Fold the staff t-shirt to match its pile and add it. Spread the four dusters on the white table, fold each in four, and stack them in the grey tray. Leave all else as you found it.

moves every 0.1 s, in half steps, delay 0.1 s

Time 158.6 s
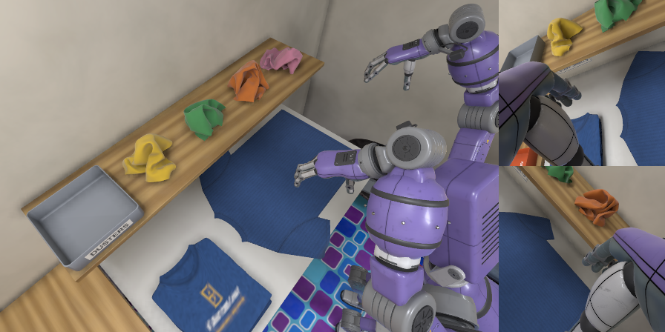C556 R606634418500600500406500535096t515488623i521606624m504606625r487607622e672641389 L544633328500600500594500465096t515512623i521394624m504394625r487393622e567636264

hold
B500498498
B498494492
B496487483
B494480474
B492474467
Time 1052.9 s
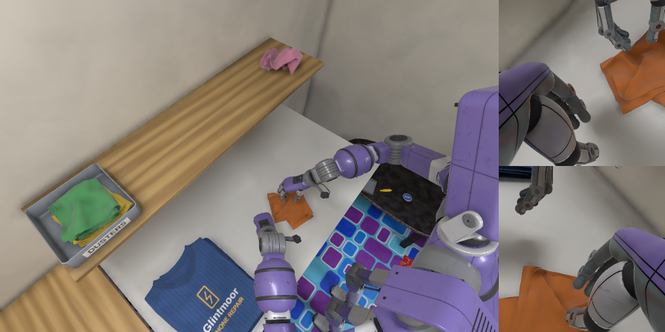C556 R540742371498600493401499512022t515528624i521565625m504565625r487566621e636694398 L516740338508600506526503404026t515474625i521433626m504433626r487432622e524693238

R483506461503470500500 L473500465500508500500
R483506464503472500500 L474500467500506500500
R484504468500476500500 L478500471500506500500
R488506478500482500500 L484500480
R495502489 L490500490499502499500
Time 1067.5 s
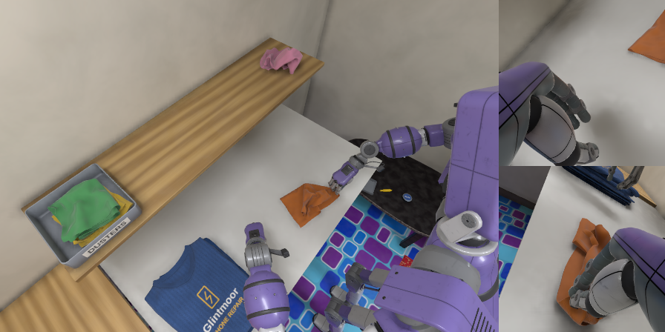C556 R596754387492599488417486446000t516544624i522553626m503548626r487547622e682674401 L509740329510599505520503402026t515474625i521433626m504433626r487432622e524687231

Rt505540475
Rt503528484i498482491m501494495r500505501
Rt500502497i499504499m500510499r500511500
Rt499482500i500516500m500523502r500520500
Rt499477501i502516499m501520500
Rt499478502m501514500r500512500
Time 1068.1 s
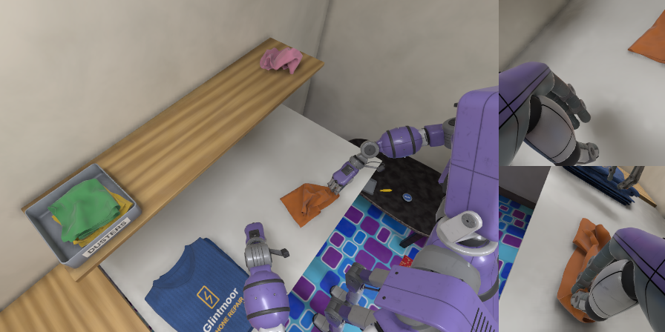C556 R596754387492599488417487446001t516543622i520559626m503557625r487558622e682674401 L509740329510599505520503402026t515474625i521433626m504433626r487432622e524687231

Rt500491501i500504500m501504499
Rt500499500m500501500
Rm500499500
R500500500503500497500i500499500
R499500501504500493500
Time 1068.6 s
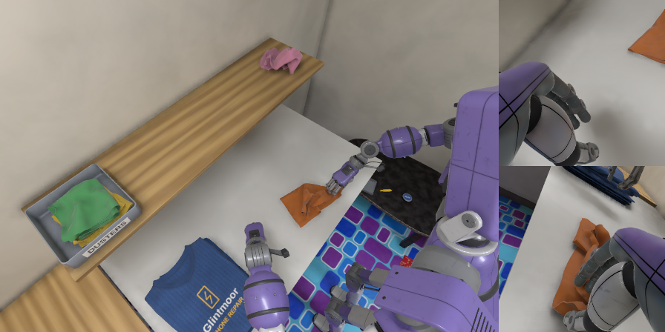C556 R596754387492599488417486446031t515524624i521570626m504570625r487570622e682674401 L509740329510599505520503402026t515474625i521433626m504433626r487432622e524687231

R500500503506500492500
R501502501506498492500
R506504503506498492500
R510504507506500492500
R514504512507500490500
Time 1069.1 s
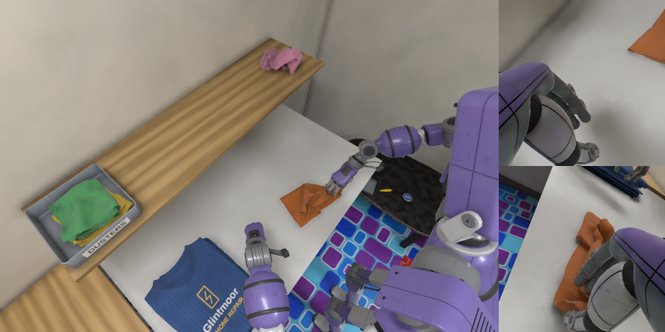C556 R596754388498600493417495445031t515524624i521570626m504570625r487570622e681674402 L509740329510599505520503402026t515474625i521433626m504433626r487432622e524687231

R518504513506500489500
R521504516504500490500
R524504519504500493500
R524502519504498496500
R524500519
